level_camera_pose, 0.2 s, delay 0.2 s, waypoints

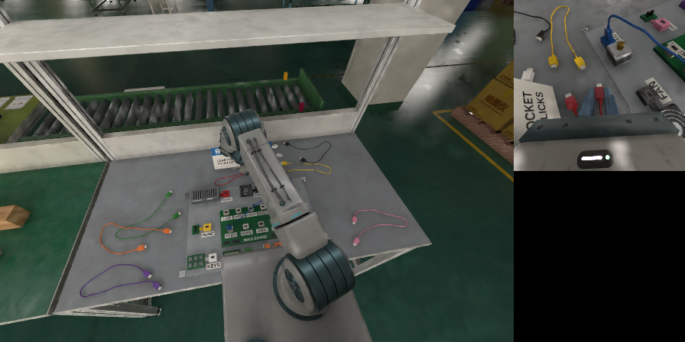R 30 785 583, 70 69 -16, -21 -1 -98, 17. Base. Camera 802, 0 79 61, 100 0 0
R507696396570569484479499402017 B500500500

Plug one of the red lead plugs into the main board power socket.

R507695396570570485479499402000
